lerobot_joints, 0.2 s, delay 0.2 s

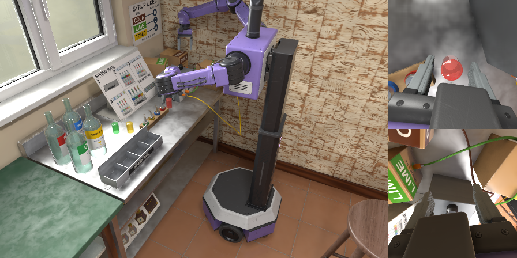R joints 127 42 31 71 111 87 -129, 581 -373 1023, -4 13 -99, -94 -34 0, 68. L joints 77 24 78 92 -98 -68 61, 523 3 837, 28 -19 -94, -57 -82 0, 60. Torso joints 789. Base. Camera -244 1373 1737, 33 -74 -59, -92 -40 -1
{"right_j1.pos": 126.7, "right_j2.pos": 41.5, "right_j3.pos": 30.5, "right_j4.pos": 71.1, "right_j5.pos": 110.9, "right_j6.pos": 86.7, "right_j7.pos": -129.2, "right_grip.pos": 73, "left_j1.pos": 76.9, "left_j2.pos": 24.0, "left_j3.pos": 77.9, "left_j4.pos": 92.4, "left_j5.pos": -98.3, "left_j6.pos": -68.2, "left_j7.pos": 61.2, "left_grip.pos": 64, "t1.pos": 788.7, "forward.pos": 0.0, "left.pos": 0.0, "turn_left.pos": 0.0}

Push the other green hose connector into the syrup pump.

{"right_j1.pos": 126.7, "right_j2.pos": 41.5, "right_j3.pos": 30.5, "right_j4.pos": 71.1, "right_j5.pos": 110.8, "right_j6.pos": 86.8, "right_j7.pos": -129.2, "right_grip.pos": 73, "left_j1.pos": 75.8, "left_j2.pos": 23.3, "left_j3.pos": 77.1, "left_j4.pos": 91.0, "left_j5.pos": -99.8, "left_j6.pos": -66.5, "left_j7.pos": 60.7, "left_grip.pos": 64, "t1.pos": 788.3, "forward.pos": 0.2, "left.pos": 0.0, "turn_left.pos": 0.0}
